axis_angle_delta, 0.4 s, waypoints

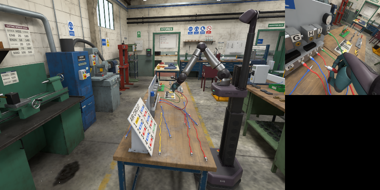R 557 -71 195, 28 8 -96, 26 -97 -1, 2, tips 19 35 105, 18 58 108, 7 45 62, -10 43 56, -22 42 51. Base. Camera 596 1656 709, 17 -94 -31, -99 -17 -2

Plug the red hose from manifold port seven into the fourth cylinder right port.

position: 4.9 -9.1 1.8; rotation: -0.02 0.01 -1.00 13.2; gripper: 0.1; thumb: 0.0 0.8 -0.4; index: 0.1 -0.9 -0.5; middle: 0.0 0.0 0.0; ring: 0.0 0.0 -0.1; little: 0.0 0.0 0.0
base: 0.0 0.0 0.0
